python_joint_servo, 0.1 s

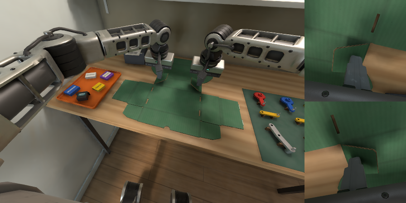R joints 90 25 -96 76 -99 78 -120, 568 -130 39, 21 -3 -98, 13 99 0, 0. L joints 85 12 -87 61 77 -80 42, 592 53 38, 21 -3 -98, 13 99 0, 0. Torso joints 319. Base. Head 9 49. Camera 118 12 390, 65 11 -75, 16 -99 0
right.servo_j([1.578, 0.445, -1.684, 1.331, -1.723, 1.358, -2.095])
right.gripper.move(0.000)
left.servo_j([1.486, 0.205, -1.525, 1.063, 1.343, -1.397, 0.739])
left.gripper.move(0.000)
torso.move(0.319)
base.move(0.000, 0.000, 0.000)
head.move(0.160, 0.849)

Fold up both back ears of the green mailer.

right.servo_j([1.606, 0.526, -1.672, 1.389, -1.705, 1.382, -2.127])
left.servo_j([1.507, 0.275, -1.501, 1.103, 1.357, -1.427, 0.702])
head.move(0.157, 0.847)
